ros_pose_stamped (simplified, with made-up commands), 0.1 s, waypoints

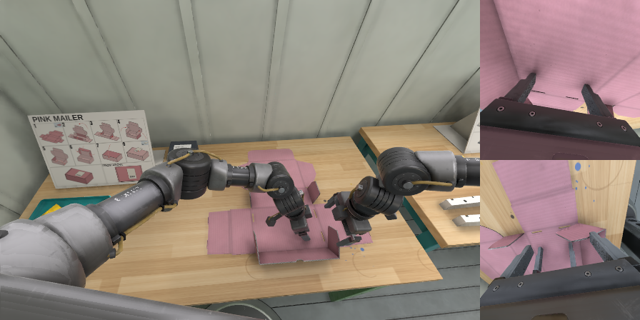R 423 -251 103, 8 10 -99, -97 -20 -10, 110. L 447 -173 18, 9 -42 -90, 98 20 0, 90. Base. Head 8 49. Camera 124 12 714, 65 9 -76, 14 -99 0
right_pose: {position: {x: 0.4233, y: -0.2509, z: 0.1032}, orientation: {x: -0.776, y: 0.627, z: 0.002, w: 0.065}}
right_gripper: {position: 0.1100}
left_pose: {position: {x: 0.4472, y: -0.1730, z: 0.0178}, orientation: {x: 0.618, y: 0.754, z: -0.140, w: 0.172}}
left_gripper: {position: 0.0901}
base: {forward: 0.0000, left: 0.0000, turn_left: 0.000}
head: {pan: 0.138, tilt: 0.862}

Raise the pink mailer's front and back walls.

right_pose: {position: {x: 0.4847, y: -0.2388, z: 0.0903}, orientation: {x: -0.776, y: 0.626, z: -0.010, w: 0.079}}
left_pose: {position: {x: 0.4461, y: -0.1725, z: 0.0099}, orientation: {x: 0.621, y: 0.754, z: -0.137, w: 0.164}}
left_gripper: {position: 0.0903}
head: {pan: 0.135, tilt: 0.862}
